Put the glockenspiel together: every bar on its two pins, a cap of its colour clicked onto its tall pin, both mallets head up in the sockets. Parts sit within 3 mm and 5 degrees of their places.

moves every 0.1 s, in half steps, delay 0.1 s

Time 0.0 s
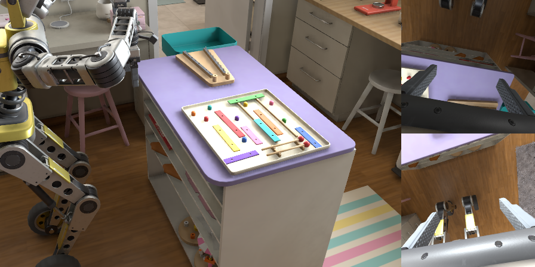C534 R446674589500600500534500406110e441630518 L428652657500600500466500594110e376608706

hold
B500500497
B501500491
B502500482
B503500472
R501500498 L501500498 B503500462
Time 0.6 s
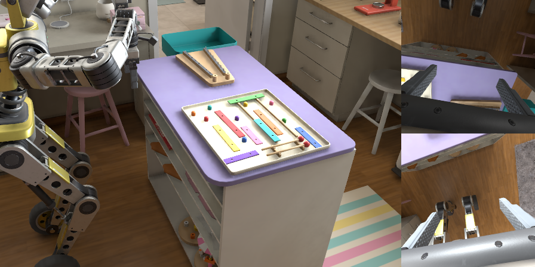C534 R446674584500600500529500404110e437630513 L432652653500600500471500596110e382608704

B504500454
B504500447
B505500441
R498500499 B506499435
L501500498 B507499430
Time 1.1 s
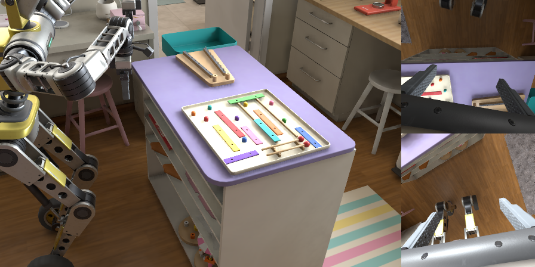C534 R443674564500600500509500400110e419630496 L444652634500600500491500600110e406608695

R501500498 B507500426
B506500423
B506499421
B507499421
B507500422
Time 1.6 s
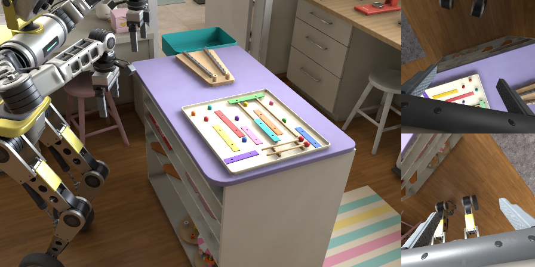C534 R432674537500600500479500402110e389630480 L454652604500600500521500598110e436608673

B507500423
B507499425
B506499429
B506500434
B505500440
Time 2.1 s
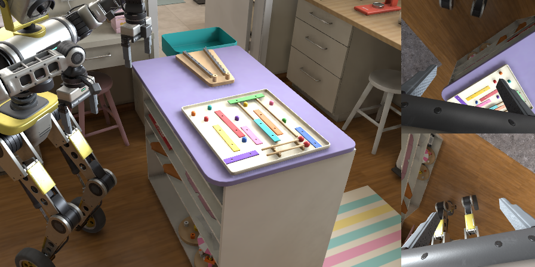C534 R415674516500600500452500412110e358630473 L454652574500600500548500588110e457608646

B505500447
B504500454
B503500462
L501500503 B502500471
R502500501 B502500480
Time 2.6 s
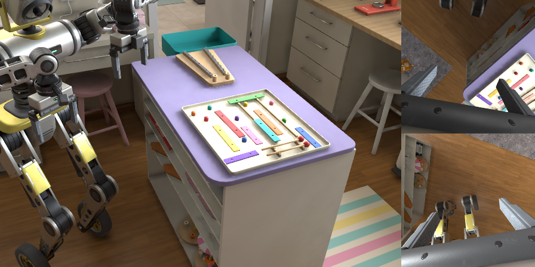C534 R402674506500600500438500421110e339630473 L451652558500600500562500579110e465608627

B501500489
R502500501 L502500501 B503500496
B509500500
B520500501
B532500500
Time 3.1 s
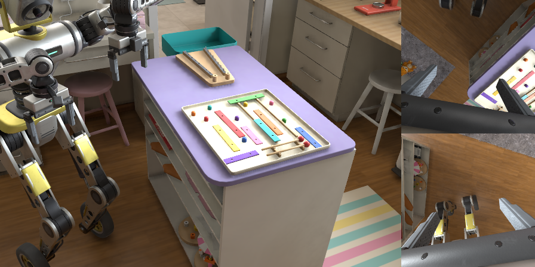C534 R404674503500600500437500423110e340630471 L453652553500600500563500578110e469608623

B542500500
B550500500
B556500500
B561500500
B564500500
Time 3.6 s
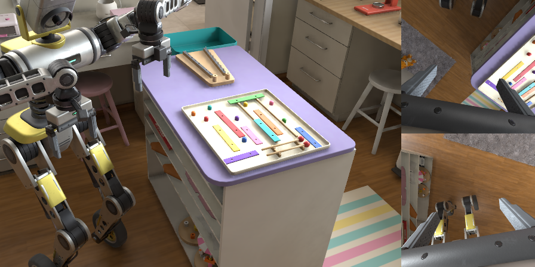C534 R426674485500600500437500422110e362630453 L476652535500600500563500578110e491608605

B565500500
B563500500
B560500500
B555500500
B548500500
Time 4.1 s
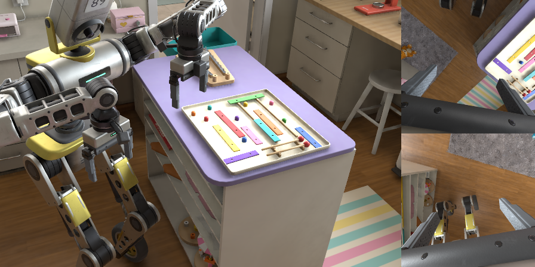C534 R453674463500600500437500423110e389630431 L503652513500600500563500578110e518608583

B540500500
B530500500
B519500500
B509500500
hold
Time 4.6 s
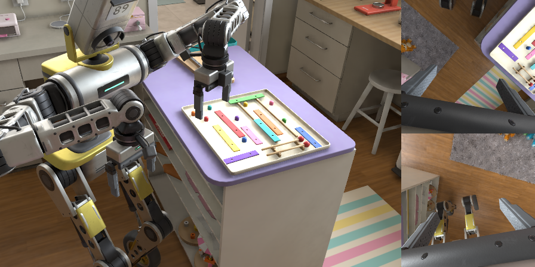C534 R464675454500600500437500423110e400630422 L514652504500600500563500578110e529608574

hold
hold
hold
L513506510500490500500
L526514524502478501500
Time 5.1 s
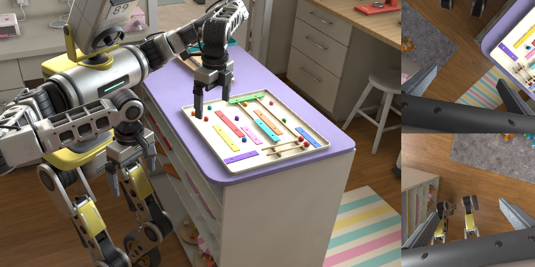C534 R464674454500600500437500422110e400630422 L515652505500600500561500579110e529609575

L541522535501468503500
L550528544501458503500
L559534552501450503500
L568536557501446503500e507524561
L570538557502444505500e504524562
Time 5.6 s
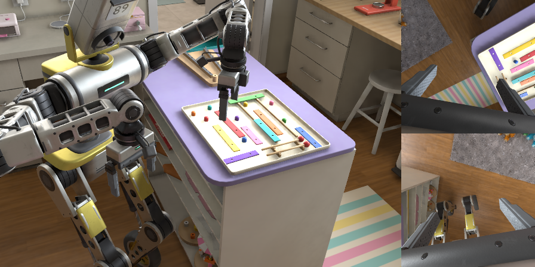C534 R464674454500600500437500422110e400630422 L530661518497600500523500597110e532615589

L569536559500442504500
L569536559501442503500
L570538557501444503500
L570538557501444503500
L570538557499444502500
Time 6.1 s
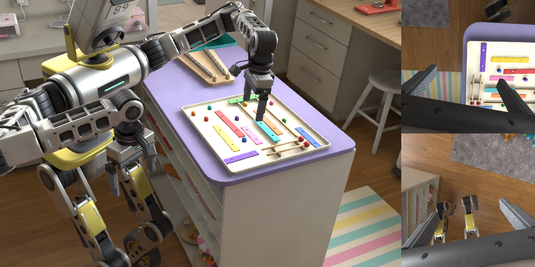C534 R464674454500600500437500422110e400629422 L549671534493600498468500595110e533624604

L568536557498444504500e492524540
L570536557498442504500e490520535
L570536557497442501500
L570538557497444501500
L570538557499444502500
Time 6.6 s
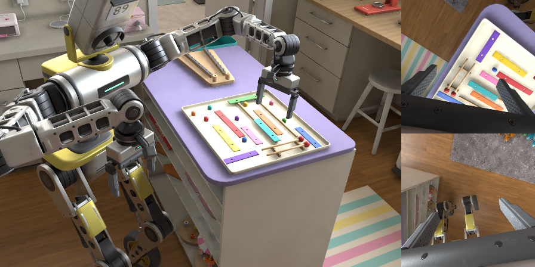C534 R464674454500600500437500423110e400630422 L569681550493599492423500564110e531631613

L573538556497444501500
L571536556497444501500
L572536558497444501500
L572538558496444498500e503506499
L573538556496442498500e506506492
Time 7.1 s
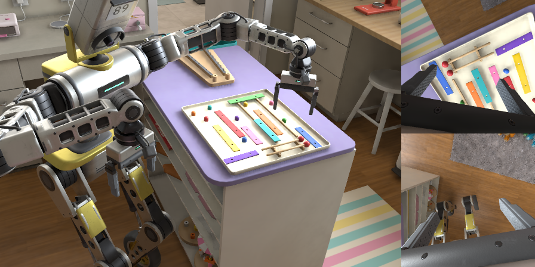C534 R464674454500600500437500422110e400630422 L589692566498599486401500514110e531636615

L571534556496442498500
L571538556496446498500
L566542551496450498500
L555544543498456499500
L534542527498474499500
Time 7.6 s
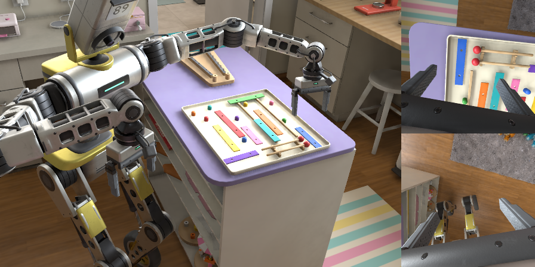C534 R464674454500600500437500422110e400630422 L607703580505599484407499464110e535640608

L515536509499490497500
L504520502501498498500
hold
hold
L500500500
L500504500500500500460
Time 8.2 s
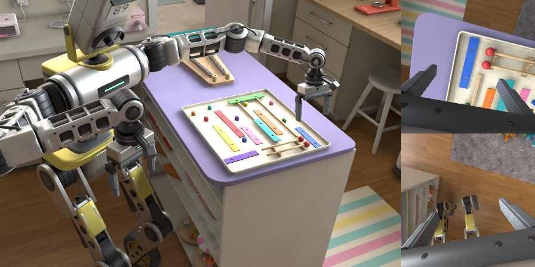C534 R464674454500600500437500423110e400630422 L609708582507598484408500460110e536643606

L498514499500500500460
L498528499500500500460
L497548501500500500465
L495562502
L495566502
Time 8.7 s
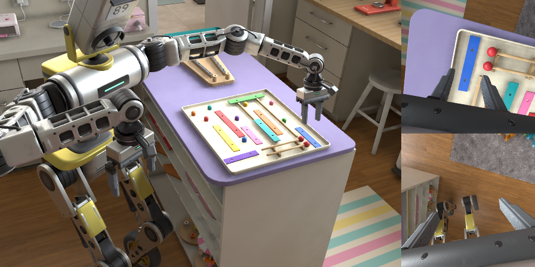C534 R464674454500600500437500422110e400630422 L609716582507599484408500460037e536647606

L496562500
L497548501
L500530500
L500514500
hold
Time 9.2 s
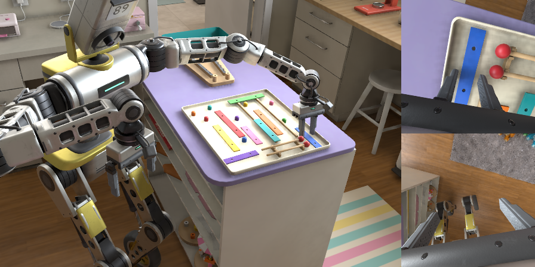C534 R464674454500600500437500422110e400630422 L608729582507599484408500460037e537652604

hold
hold
hold
L500500500500500500463
hold
hold
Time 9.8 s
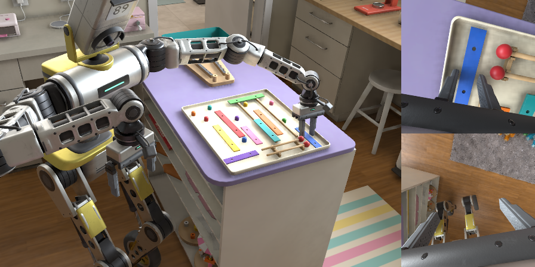C534 R464674454500600500437500422110e400630422 L608729582507598484408500460025e537652604

hold
L500490500
L500470500
L497448505500498500500
L490432513500494500500
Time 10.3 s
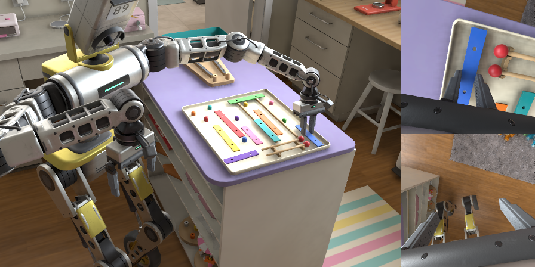C534 R464674454500600500437500423110e400630422 L608723582507598484408500460025e536649606

L473438538499486502500
L450460574499476502500
L434480597500468500500
L429490604500464500500
L426494605499464502500
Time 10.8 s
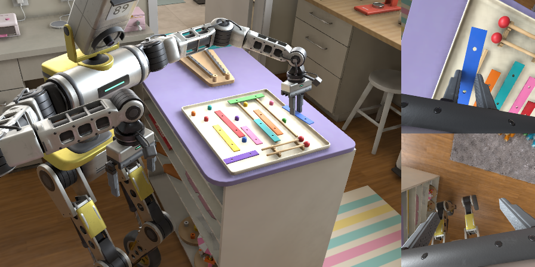C534 R464674454500600500437500422110e400630422 L594713603511598486421500439025e520647632

L426494605499464502500
L426494606500464500500
L426494606502464501500e408542550
L426494606501464503500e410542537
L427494607499464502500e414534528
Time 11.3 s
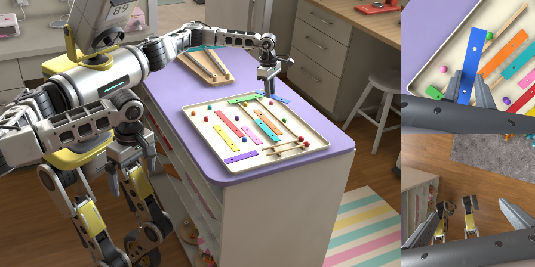C534 R464674454500600500437500423110e400630422 L574711632515598491447500415025e494660649

L427494607500464500500e421520522
L426494606502464501500e423514517
L426492606502464501500e430510511
L426492606500464500500e437506508
L426494606500464500500e445504505
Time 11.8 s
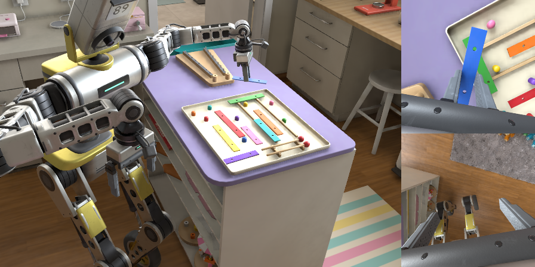C534 R464674454500600500437500422110e400630422 L553709662517598496479500402025e473664653

L426494606499464502500e451502501
L428494605500464500500e460496501
L428494605502464501500e464490501
L426494606502464501500e475490501
L426492606502464501500e486488502
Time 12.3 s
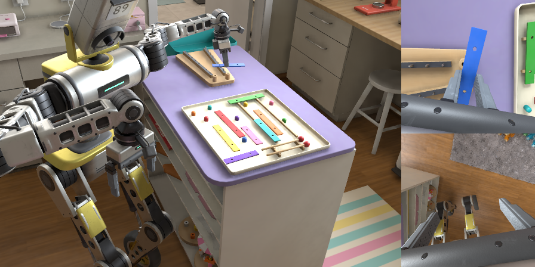C534 R464675454500600500437500423110e400630422 L533707692517598502514500401025e462663653

L430496602502466501500e496484503
L437502592500468500500e504486500
L455512567502476501500
L477526535502488501500
L494526513
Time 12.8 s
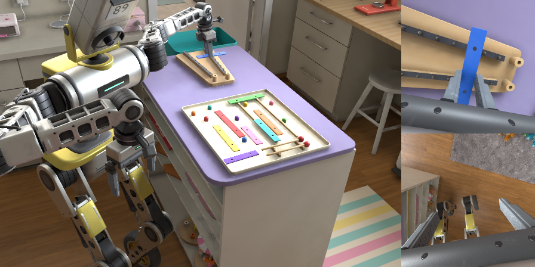C534 R464674454500600500437500422110e400630422 L518709713516599506538500408025e464660654

hold
L503502499
hold
hold
L501512498
L501526498
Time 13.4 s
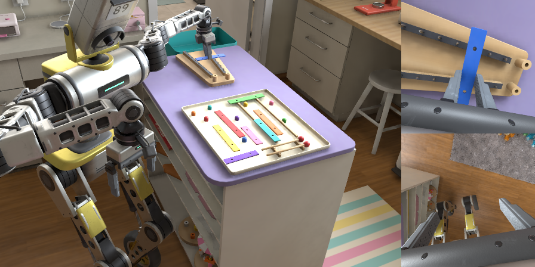C534 R464674454500600500437500423110e400630422 L518711713516599507538500408025e464661654

L501530498
L501528498
L501526498
L500520500
L500516500
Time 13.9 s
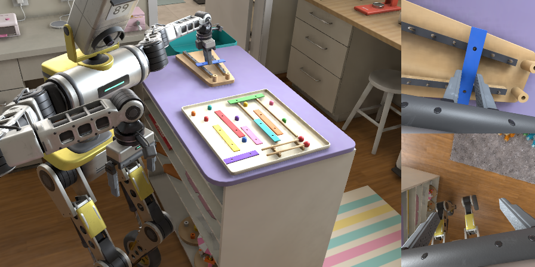C534 R464674454500600500437500422110e400630422 L519719713516599507538500408025e464665653

L500514500
L500508500
L500502500
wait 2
L500502500500500500510
L500502500500500500506
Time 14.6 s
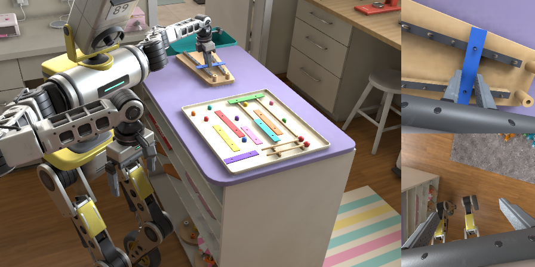C534 R464674454500600500437500422110e400630422 L519721713516599507538500408025e465665653

hold
hold
L500490500
L500472500
L508460488
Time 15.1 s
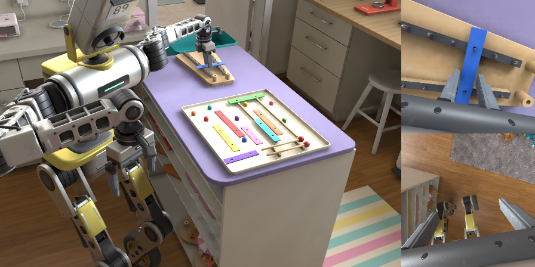C534 R464674454500600500437500423110e400630422 L519720713516599507538500408031e464664653

L522456466499498502500e490492502
L540466439498498504500e489500499
L554486413498500504500e492508498
L555502398497500505500e495514496
L552506390498498504500e499514497
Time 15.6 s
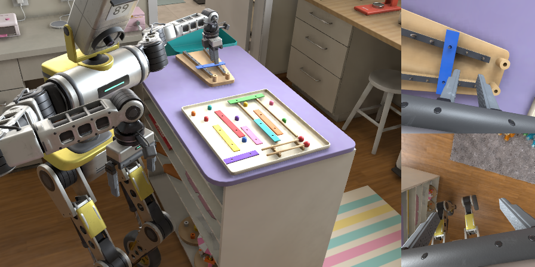C534 R464674454500600500437500423110e400629422 L528712697513599506539501408031e461665653

L545506386496498503500e504516497
L538506383496498503500e508516497
L530506379496498503500e510510498
L522504378496500503500e510508498
L516504377496500503500e514510498
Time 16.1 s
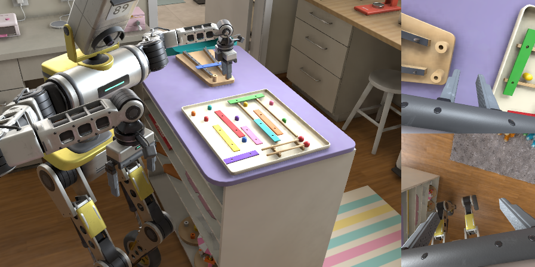C534 R464674454500600500437500422110e400629422 L538714665510599505541501409031e462668652

L511504377498500504500
L507504377498500504500e526482506
L505504376496498503500
L503504376496498505500
L505504376
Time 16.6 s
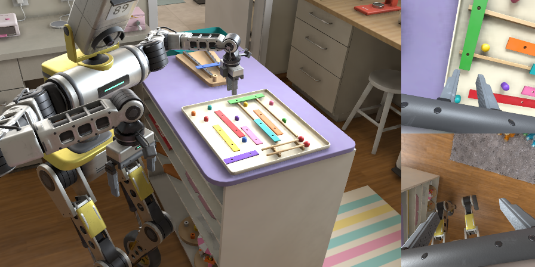C534 R464674454500600500437500423110e400630422 L540714634507600504541501409031e468666653

L507504377496500503500e570496493
L505504376496498503500e581494487
L505504376498498504500e595482481
L505504376e603470473
L507502377496500503500
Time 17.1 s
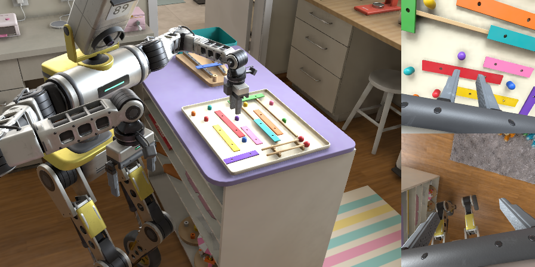C534 R464674454500600500437500422110e400630422 L541716596504600503542501409031e495661648

L506502379496498503500
L504504378496498503500
L505504376496498503500
L506508384496498503500
L505514396
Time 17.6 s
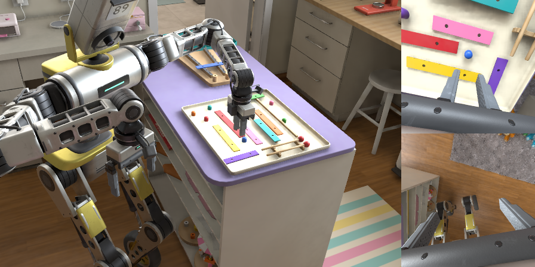C534 R464674454500600500437500422110e400630422 L542717563501600501543501410031e525645627

L505522425496500503500
L504530462
L503526488e509514486
L501512498
hold
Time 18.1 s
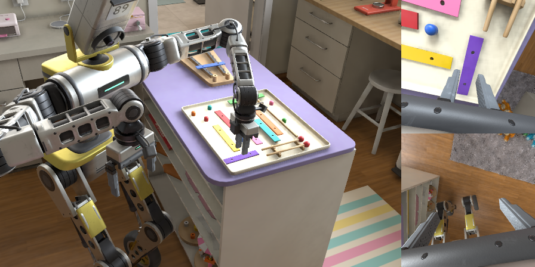C534 R464674454500600500437500422110e400629422 L543723549500600500543500410031e532643616

hold
L502514501501500498506
L502528501
L502530501
L503526499
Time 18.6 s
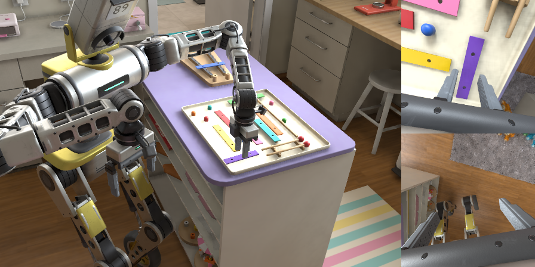C534 R464674454500600500437500422110e400629422 L543727549500600500543500410037e532645615

L500516500
hold
hold
L500500500500500500463
hold
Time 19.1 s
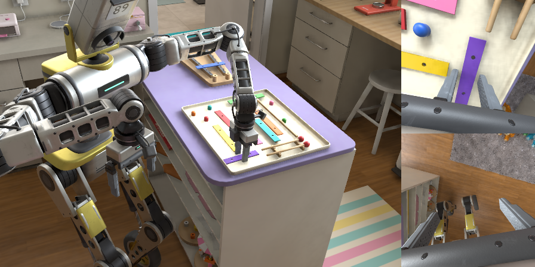C534 R464674454500600500437500423110e400629422 L543730549500600500543500410034e533645614

hold
hold
L500496500
L500480500
L500460500
L498440510
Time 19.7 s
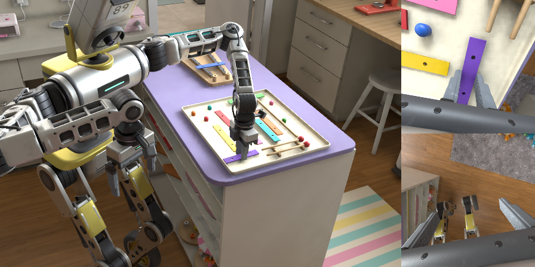C534 R464674454500600500437500423110e400629422 L543727549501600500543500410025e532645616

L496432527
L491448566
L489474603
L487490622
L482496627e383558593
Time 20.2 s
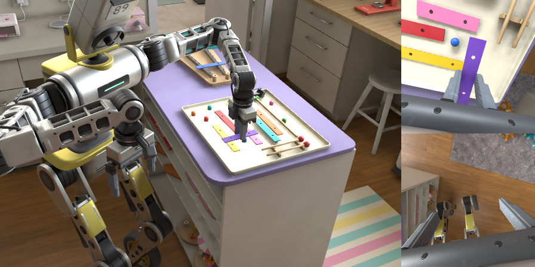C534 R464674454500600500437500422110e400629422 L541714567501600500543499410025e515650637

L481498628502502501500
L482500627
L483498629502502501500
L485498630e388528527
L485498630e397520518
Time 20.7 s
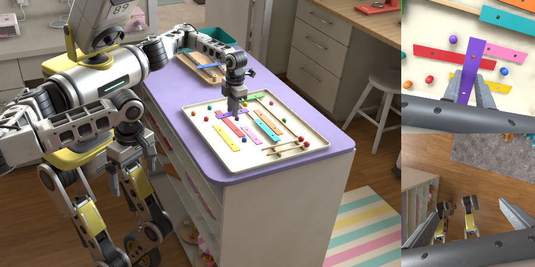C534 R464674454500600500437500423110e400630422 L537713602500600500542499409025e481662652

L483498629e410510508
L483498629502502501500e421486507
L485498630e438470506
L486496628503502499500e448480502
L484496627e461490499
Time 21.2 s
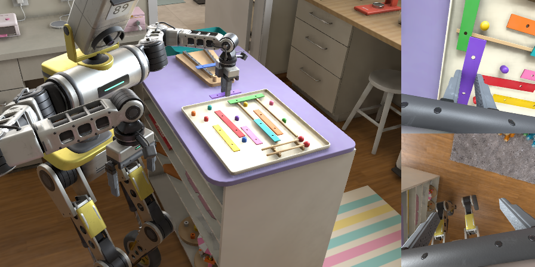C534 R464674454500600500437500422110e400630422 L532712638500600500541500409025e461660654

L484496627e474492499
L486496628e489494499
L486496628501502498500e504492502
L485498626e512490503
L485498626e529490505
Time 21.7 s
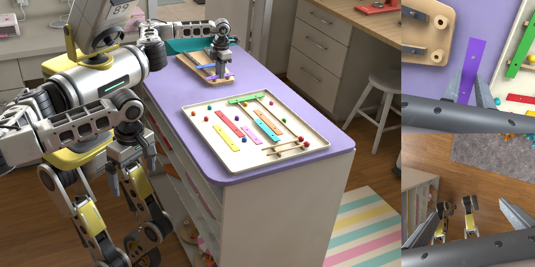C534 R464674454500600500437500422110e400629422 L528711670501600500540499408025e458659654

L487496626502502501500e543490503
L487502616
L492510598
L495522562
L501530527
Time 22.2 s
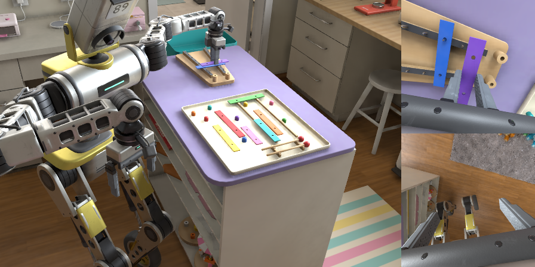C534 R464674454500600500437500422110e400629422 L524712704501600499539499408025e472656654

L503520508
hold
hold
L503510499
L504520497500502500500
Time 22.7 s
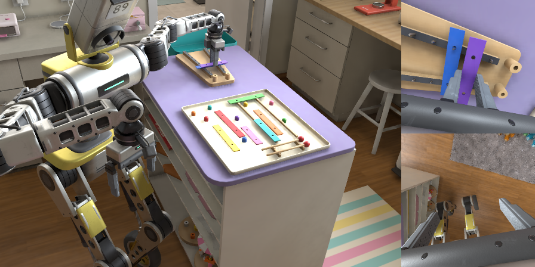C534 R464674454500600500437500423110e400629422 L524716705500600500539500408025e473657654

L503520499
L500518500502500501500
L500516500511500505500
L501512498518500509500
L501504498514500504500
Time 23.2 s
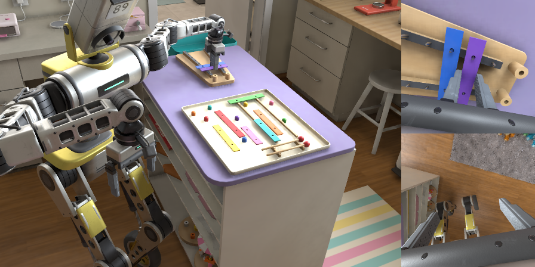C534 R464674454500600500437500422110e400629422 L524721705499600504538504408025e473659654

L501502498
hold
hold
L501502498498500499510
L501502498498500499504
L501492498
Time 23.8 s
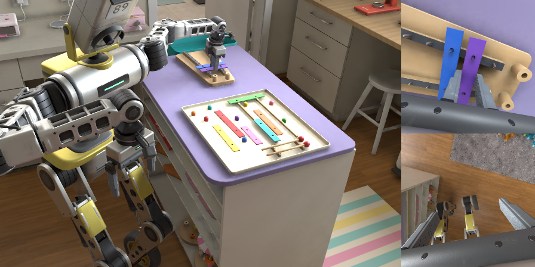C534 R464674454500600500437500422110e400629422 L525722705497599510538510408035e471658654

L500472500500500500500
L504460486500506500500e488488503
L511456459499514502500e475492501
L518466429497524501500
L526488402498536499500
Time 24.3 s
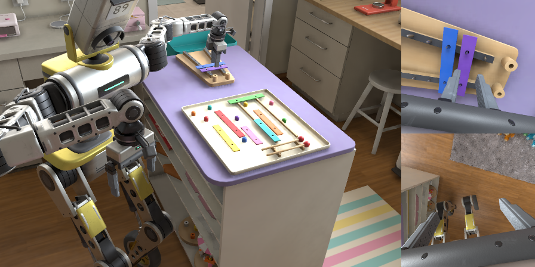C534 R464674454500600500437500423110e400629422 L526713699497599510531510406029e466656655

L532502385498542499500
L533506378496542500500e489506499
L533508378495542502500e498506499
L533508378496544500500e509506500
L533506378496544500500e520504500
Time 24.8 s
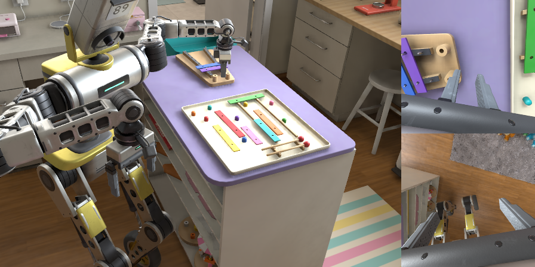C534 R464674454500600500437500422110e400630422 L535713667501600508492508401029e463656654

L533506378496544500500e533504500
L535506379495544502500e547500500
L533506378495542502500e556498498
L533506378496542503500e564498495
L532504380497542501500e573496490
